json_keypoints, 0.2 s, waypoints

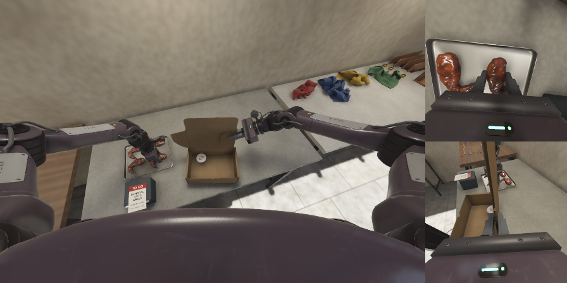R 510 -86 991, -4 87 -50, 100 5 0, 8. L 488 307 818, 5 -13 -99, -95 -31 0, 41. Base. Head 0 57. Camera 127 0 1555, 54 0 -84, 0 -100 0
{"right": {"points": [515.0, -189.8, 1051.1, 496.0, -86.7, 991.3, 523.6, -85.3, 991.2]}, "left": {"points": [482.2, 322.8, 936.5, 459.2, 297.3, 817.6, 516.6, 316.3, 817.7]}, "base": [0.0, 0.0, 0.000], "head": [-0.002, 1.000]}

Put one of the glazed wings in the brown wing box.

{"right": {"points": [515.0, -189.7, 1051.1, 496.3, -86.5, 991.3, 523.4, -85.1, 991.3]}, "left": {"points": [482.4, 323.0, 936.5, 461.2, 298.0, 817.7, 515.0, 315.9, 817.8]}, "base": [0.0, -0.1, 0.000], "head": [-0.004, 1.000]}
